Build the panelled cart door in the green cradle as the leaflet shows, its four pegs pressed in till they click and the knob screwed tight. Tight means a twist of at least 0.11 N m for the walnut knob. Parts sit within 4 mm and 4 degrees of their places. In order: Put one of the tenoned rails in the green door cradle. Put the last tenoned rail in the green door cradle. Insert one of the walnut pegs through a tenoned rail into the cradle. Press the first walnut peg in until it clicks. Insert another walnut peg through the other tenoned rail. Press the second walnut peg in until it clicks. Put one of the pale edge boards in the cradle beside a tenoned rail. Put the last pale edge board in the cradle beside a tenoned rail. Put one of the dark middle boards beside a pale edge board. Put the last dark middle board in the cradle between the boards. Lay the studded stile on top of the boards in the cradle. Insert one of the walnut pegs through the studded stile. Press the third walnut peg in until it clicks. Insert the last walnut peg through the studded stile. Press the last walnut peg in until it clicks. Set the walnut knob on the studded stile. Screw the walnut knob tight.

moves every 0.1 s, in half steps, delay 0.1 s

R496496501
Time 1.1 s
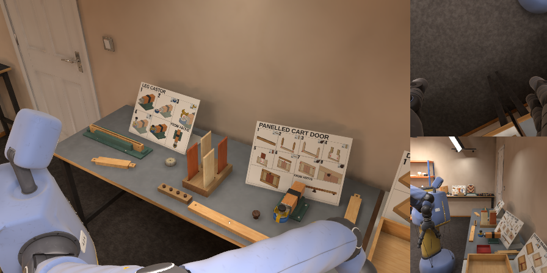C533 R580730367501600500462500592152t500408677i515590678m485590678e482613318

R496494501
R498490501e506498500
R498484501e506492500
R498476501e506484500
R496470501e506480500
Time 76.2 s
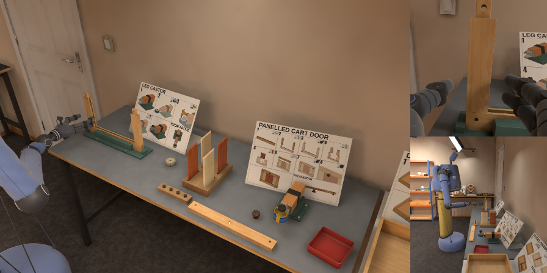C533 R329744671552500586586500448090t500443681i515555682m485556682e329731501

Rt500479496m500521496
hold
Rt500496498i500502499
hold
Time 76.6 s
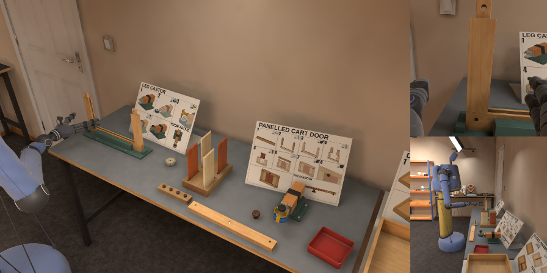C533 R329744671552500586586500448152t500410678i515590679m485589679e329731501

R509500489496496499500t500507499i500492499m500492499
R528502469489492497500t500512500i500488500m500489500
R545502455482488495500t500512500i500489500m500489500e579456437
R552502449480486495500t500509500i500489500m500489500e590446432
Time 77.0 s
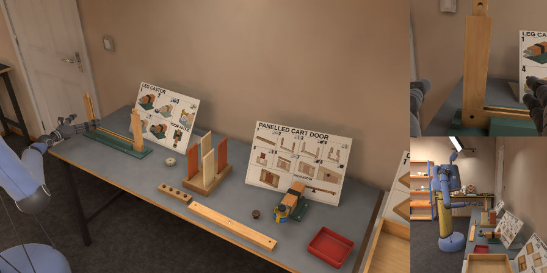C533 R333744667549504587587496452140t500418677i515580679m485580678e338726493

R552502451480486495500t500507500i500490500m500489500e587440433
R550502452480486495500t500506499i500490499m500489499e582436432
R549502452479486494500t500506499i500490499m500489499e581430435
R549504452480486495500t500506500i500489500m500489500e577428436
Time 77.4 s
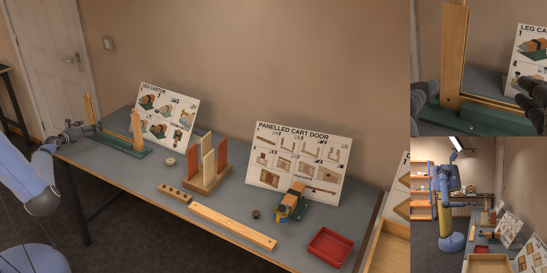C533 R342745658541515590591488460120t500426677i515569678m485569678e351717483

R550504452480486495500t500507500i500488500m500487500e575424436
R550504452478484496500t500508500i500487500m500487500e572420439
R550502452478484496500t500509500i500488500m500488500e567418443
R552502451480486495500t500509500i500488495m500488493e561416446
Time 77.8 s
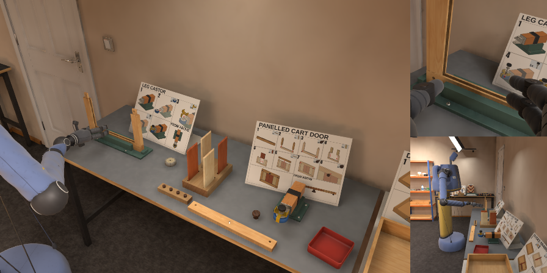C533 R353747648533527591594480472098t500435677i515555678m485554678e365703470

R550502452480486495500t500509500i500488490m500488488e556416450
R549502452478486496500t500509500i500487483m500487483e551416454
R549502452478486496500t500510500i500488487m500489489e548416457
R549502454478484496500t500512493i500489492m500489494
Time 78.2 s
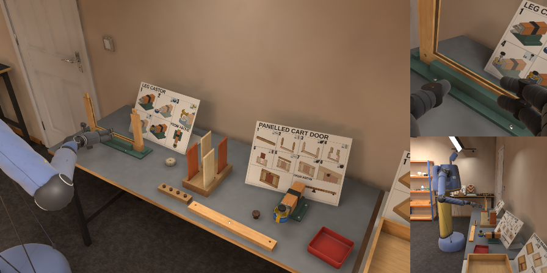C533 R364748637526539588595473484070t500445677i515539668m485537666e376686460

R551502454479484498500t500512488i500490498m500490499
R551502454479486498500t500512483i500489499m500494499
R550502452478486496500t500511488i500495500m500494500e531428472
R549502454478486496500t500509494i500495500m500495500e531430478
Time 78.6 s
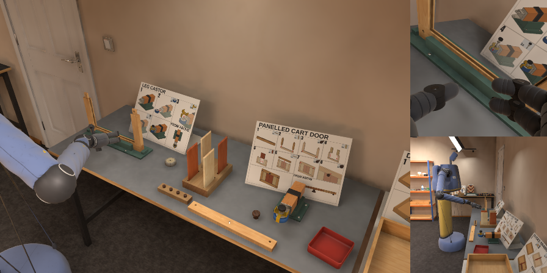C533 R375749627518551584595469498042t500461665i515525660m485526660e384671452

R551502454478486496500t500507498m500496500e525434480
R549502454478486496500t500506500e522440483
R549500454478486496500t500505500e521444487
R549502454478486496500t500503500e520448490
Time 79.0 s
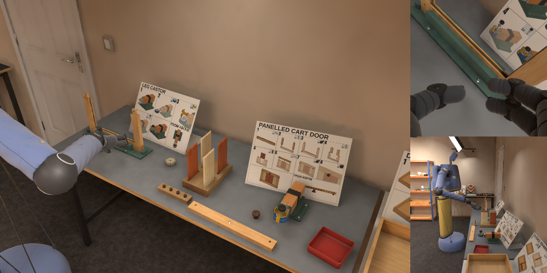C533 R387751615512564576593466514026t500472659i515521660m485521660e390655447

R550502456478486496500t500505498i500496498m500496498e517454495
R550502456478486496500t500501500i500499500m500499500e516456497
R549502454478486496500t500504499i500497499m500497499e516458499
R549502454478486496500t500502501i500502501m500502501e516462504
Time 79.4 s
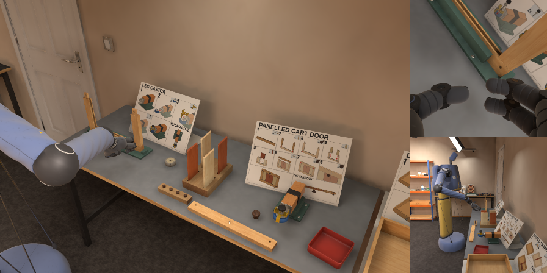C533 R397752606508573568590466526020t500476658i515519659m485519659e392648446

R550502456478486496500e517466508
R550500456478486496500e515468510
R548502457478486496500e516470512
R549502454478486496500e515474514
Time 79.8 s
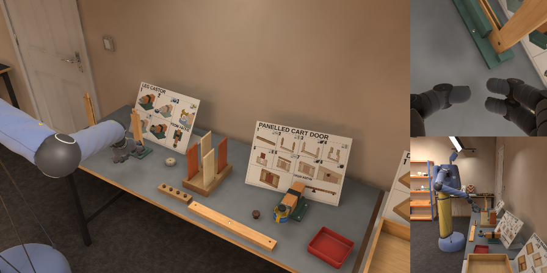C533 R407753595504582557586469540020t500478658i515520660m485520660e395640446

R549504454478488496500e516476518
R550502456478488496500e516476520
R548502457478486496500e517478524
R548502457477486494500e518478526
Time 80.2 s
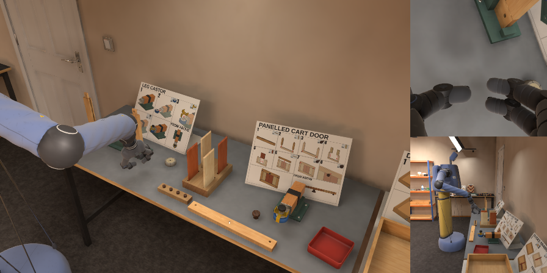C533 R418754585501590544581473552020t500478659i515520660m485521660e398635449

R548502459477486494500
R548502459478486496500
R548504457478486496500
R547504455477486494500
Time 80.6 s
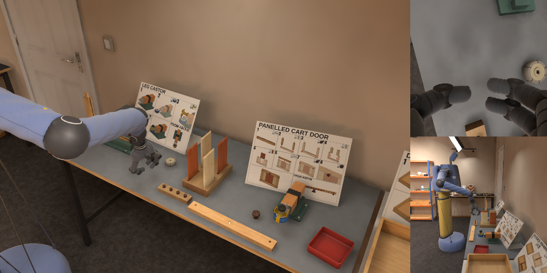C533 R430756573500596529573480565020t500478659i515520660m485521660e402630454

R548502457479486494500
R548504457477488494500e516484535
R543508460480488495500
R533516471484490496500
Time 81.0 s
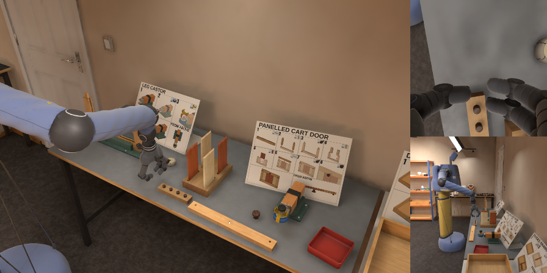C533 R441757563502599514566488574020t500478659i515520660m485521660e405626460

R524522476486492496500
R523524479488494495500
R518516484491496497500
hold
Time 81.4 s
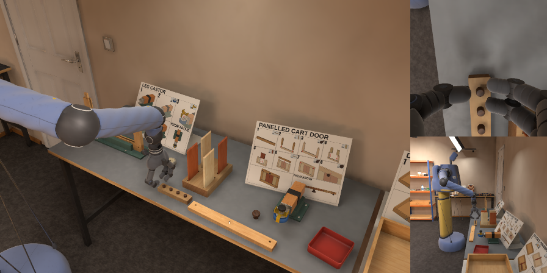C533 R447762558503600506562493578020t500478659i515520660m485521660e406627464

R498498501
hold
hold
hold
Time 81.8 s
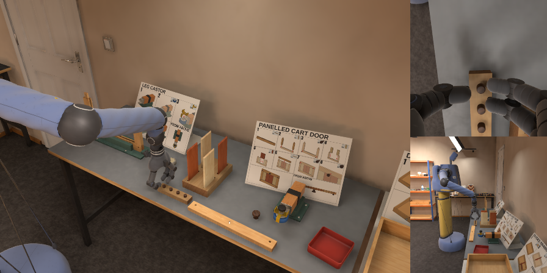C533 R448763557503600504562494579020t500478659i515520660m485521660e406628465

hold
R498496501
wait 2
R498498501
R502500499
R504504499
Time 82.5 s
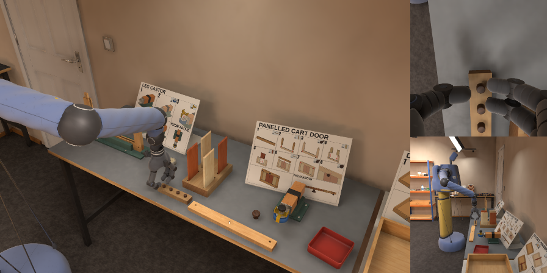C533 R448763557504600504562494579020t500478659i515520660m485521660e406628465

R504506499
R502506499
R500506500
R498506501
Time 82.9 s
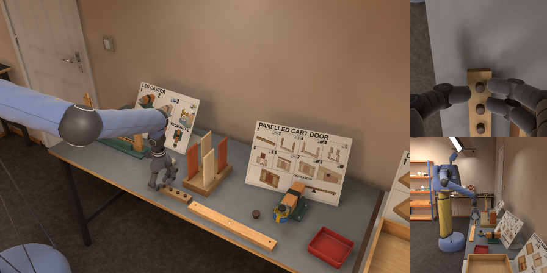C533 R449765557504600504562495579020t500478659i515520660m485521660e406629466

R496506501
R496506501
R496506501
R496506501
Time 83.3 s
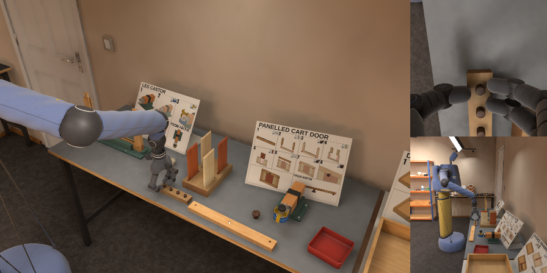C533 R449767557504600504562495579020t500478659i515520660m485521660e406630467

R498504501
R498504501
R498502501
R498496501
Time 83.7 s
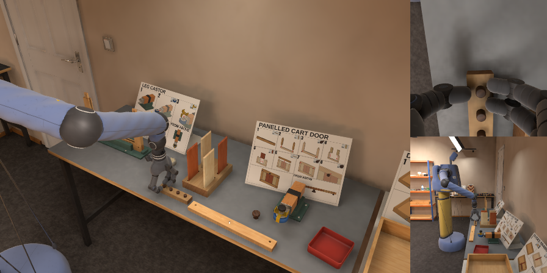C533 R449769557504600504562495579019t500478658i515520660m485521660e406631467

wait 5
R496496501t500503501i500497500m500496500
R494498502t500505500i500495500m500495500
R494500502501498502500i500495500m500495500
Rt500504500i500495500m500495500
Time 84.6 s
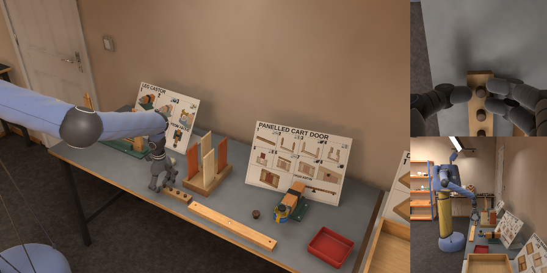C533 R449768557503600504562495579013t500481658i515517660m485517660e406631467

R497498503500500500500i500495500m500495500
Rt500503501i500495500m500495500
Rt500503500i500495500m500495500
Rt500504500i500495500m500495500
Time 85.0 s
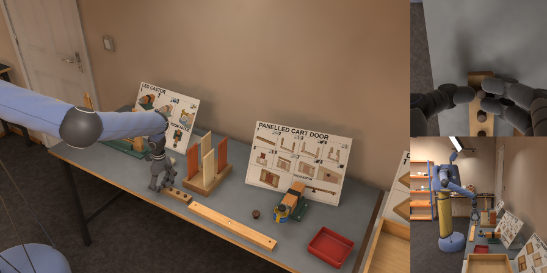C533 R449768557503600504561495579005t500484658i515512660m485512660e406631467

R498500501t500499499i500499499m500499499
Rt500501499i500499498m500499498
Ri500499498
Rt500502499i500498499m500498499
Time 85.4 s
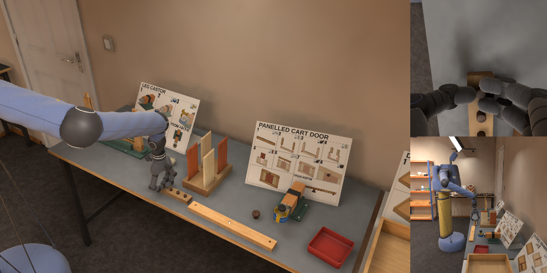C533 R449769557503600504561495579002t500485658i515510660m485510660e406631467

Rt500502500
hold
R496490501
R498484501
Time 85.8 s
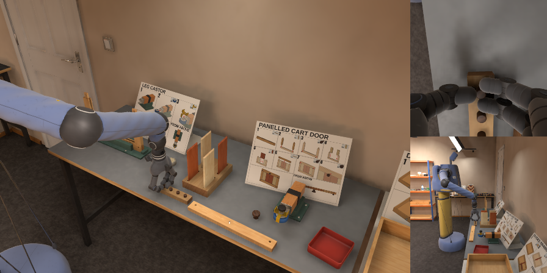C533 R449768557503600504561495579001t500486658i515510660m485509659e406631467

R498478501
R496476501
R496470501
R498468501
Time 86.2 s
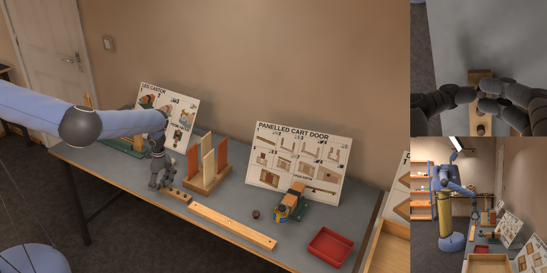C533 R449765557503600504561495579001t500486658i515510660m485509659e406629466

R498476501
hold
R498496501
hold
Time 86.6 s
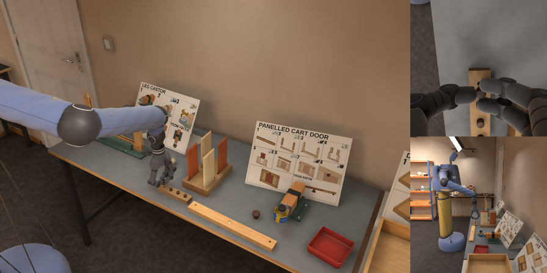C533 R449761557503600504561495579001t500486658i515510660m485509659e406628465

R493496504502502499500
R460488533513510500500
R421478563528520502500e480514452
R398474580537526504500e475516443
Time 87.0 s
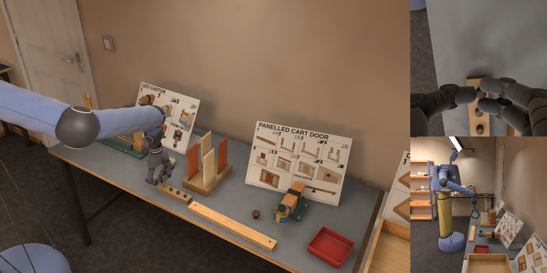C533 R444760562503599510565490575001t500486658i515510660m485509659e405628463

R393474584539528505500e470524442
R394480587539528505500e470532448
R394484587541526505500e467542453
R394488587541526505500e467548458
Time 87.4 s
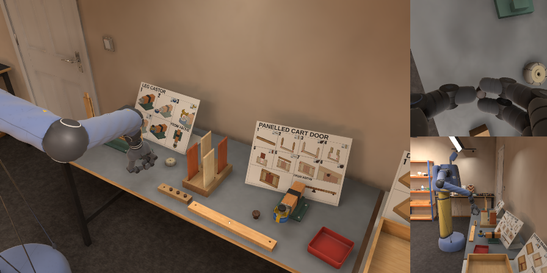C533 R422755580505593536579475556001t500486658i515510660m485509659e400633452

R394492585542526507500e467552466
R392496588542526507500e468560476
R391498589543528504500e464574485
R389500589543528504500e463584494
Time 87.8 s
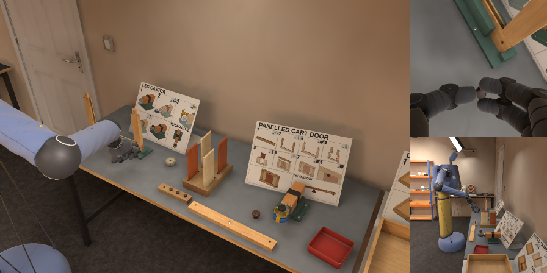C533 R400754599510581558589466531001t500486658i515510660m485509659e394643447

R391500589543528504500t500502499i500497499m500499500e460596506
R392502588540528503500e456610519
R391502589540528503500e445626533
R391504590542528502500e432640545
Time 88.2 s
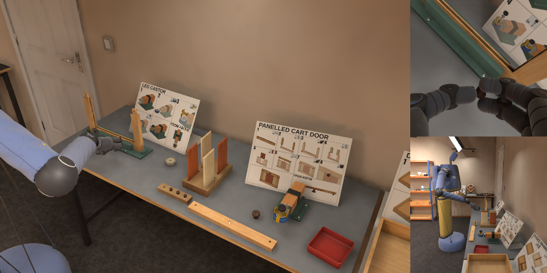C533 R375754621523560577594465500001t500486658i515510660m485509660e385669452

R391504589542528502500e418652560
R395508583540528503500e404654570
R400510579538528501500e392650578
R406512578536526502500e383640584
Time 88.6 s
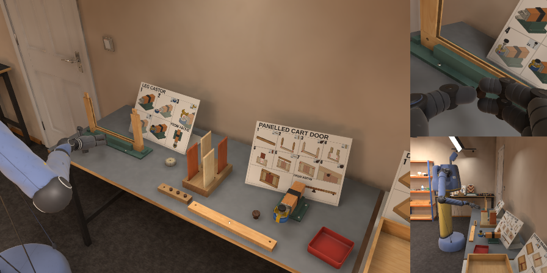C533 R357755637535541584593471476001t500486658i515510660m485509660e372692463

R407516575534526502500e375630591
R407518575534526501500e368618597
R409518575532526501500e363604601
R411520574532526501500e360590604
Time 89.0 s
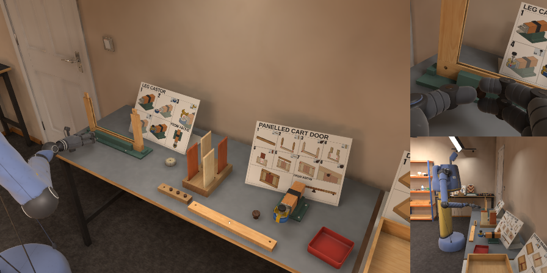C533 R339758653548522585587481455001t500486658i515510660m485509660e348718482

R427526571528522502500e375568599
R448536570521516502500e398548593
R471530550513510500500e434528565
R490514522e471512529
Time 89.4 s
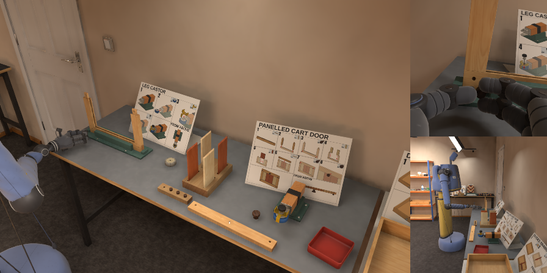C533 R326764668559508580581492442001t500486658i515510660m485509660e323733502

R497502503500502500500e493502506
Ri500498499m500499500
R498498501
R503496512
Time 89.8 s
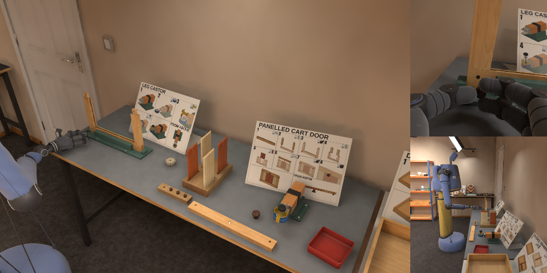C533 R326765668560507580580493440001t500486658i515510660m485509660e319735506

R509496524
R512496528
R511498524500500500500
R508500519
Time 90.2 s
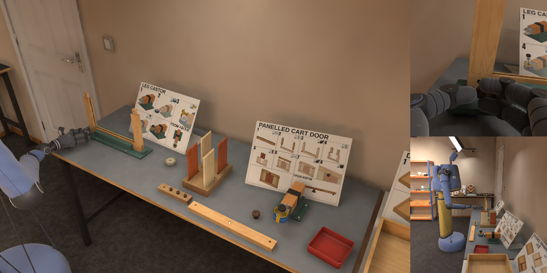C533 R328764673560507580580493440001t500486658i515510660m485509660e319735509

R506500515
R505498511e510496512
R503498510
R502498508
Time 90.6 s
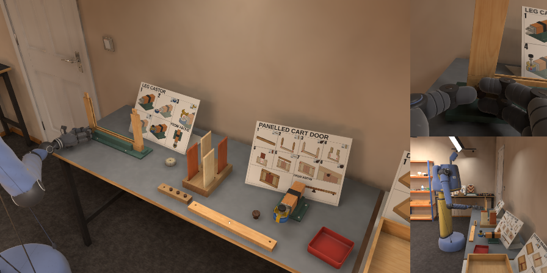C533 R330765676560507579580493440001t500486658i515510660m485509660e320734512

R502498506
R501498504
R499498504
R499498504
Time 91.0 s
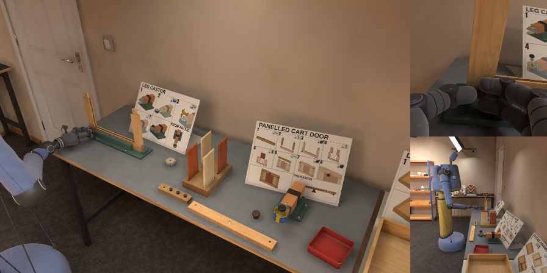C533 R331765677560507580580493440001t500486658i515510660m485509660e320734513

hold
hold
R498500501500504500500
R501502502498510501500t500503499i500497499m500498499
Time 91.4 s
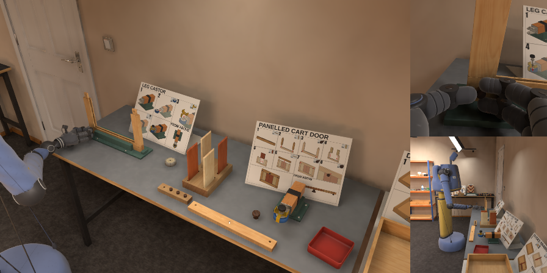C533 R331765677560507579580493440001t500486658i515510660m485509660e320734513

R499502502498512501500
R499500502499512502500m500497499
R499500504
R500500506
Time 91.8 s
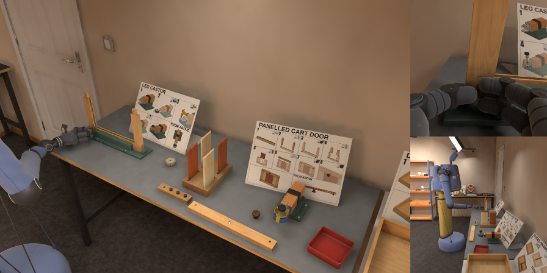C533 R331765677566509574575493434000t500486658i515509660m485509660e315736516

R502500508
R504500507i500497498m500497498
R504498505t500504498i500496498
R504498505
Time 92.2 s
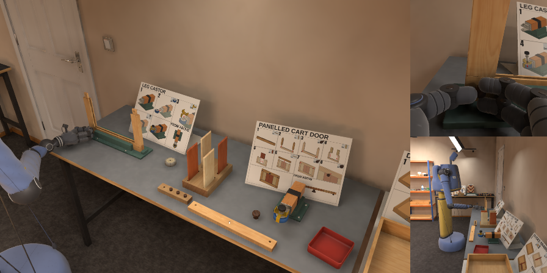C533 R332766678567509574575493434000t500486658i515509659m485508660e314736517

R502496506
R502496506
R502498506
hold
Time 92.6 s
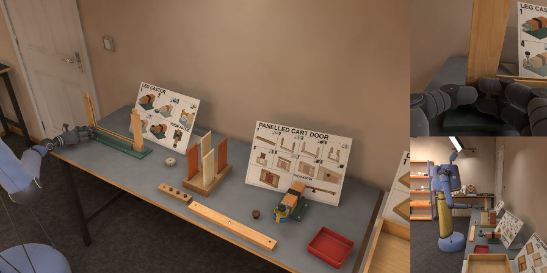C533 R332765679566509574575493434000t500487657i515509659m485508659e314736518

hold
R501500504502502501500t500503499i500497499m500499499e504498507
R501500504503502503500t500499500i500502500m500504500
R501498502503500503500t500494501i500508500m500509500
R498498501506500505500t500493502i500509501m500510501
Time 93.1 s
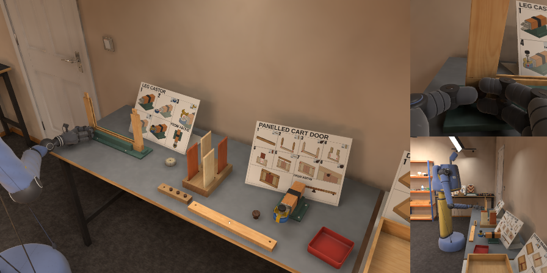C533 R332766679567509574575496433001t500486657i515510659m485509659e314736518

R500498500506502505500t500493502i500509501m500511502
R499498498503502503500t500497501i500508501m500511503
R498498494497504497500t500499500i500507501m500509502
R495498491491506490500i500503501m500507502
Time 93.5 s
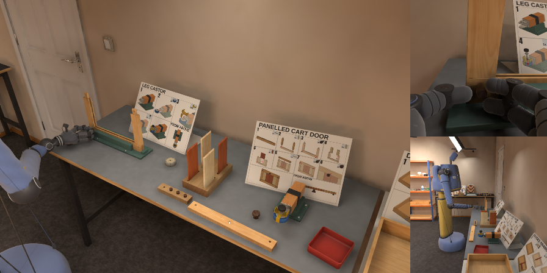C533 R332765679567509573574500432018t500479659i515520660m485519660e313736518

R485498484491510492500i500499500m500501500
R481498477495514497500i500497500m500497500e448514501
R483498484498510501500m500496499e456512498
hold
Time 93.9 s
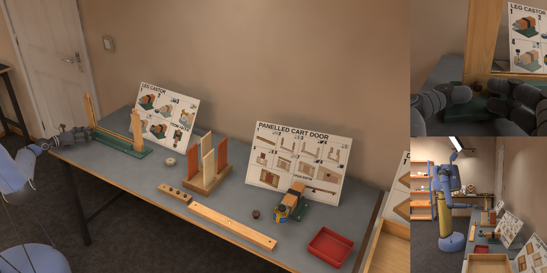C533 R329765675573510567568493427018t500479659i515520660m485520660e304738518

hold
hold
hold
Rt500503500i500496500m500496500
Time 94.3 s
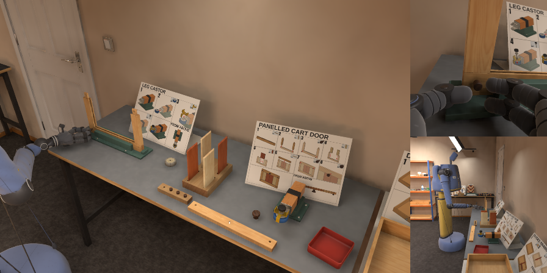C533 R330766675574510567568493427017t500479659i515519660m485519660e304739519

R499496498t500504500i500495500m500495500
R503496495500502500500t500504500i500495500m500495500
R507496494500504500500t500504500i500495500m500495500e490502495
R505494494t500504500i500495500m500495500e481504491
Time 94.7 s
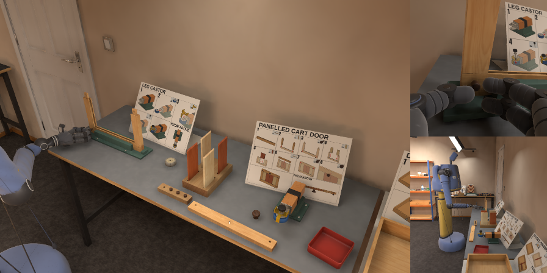C533 R331765674574510566567493426007t500484659i515514660m485514660e303739518

R503494497t500504500i500495500m500495500e478504490
R504496501500502500500t500504500i500495500m500495500e479504494
R504498505t500504500i500496500m500496500e488502501
R505498509t500504500m500497500e497500505
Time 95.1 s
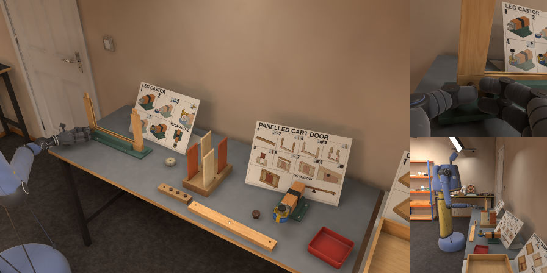C533 R332764673575510565566494425000t500488659i515508660m485509660e300739516

R505500509t500502499i500498499m500498499
R505498509t500505496i500495497m500495497
R505498511t500509494i500491495m500491495
R506498513t500511493i500489494m500489494
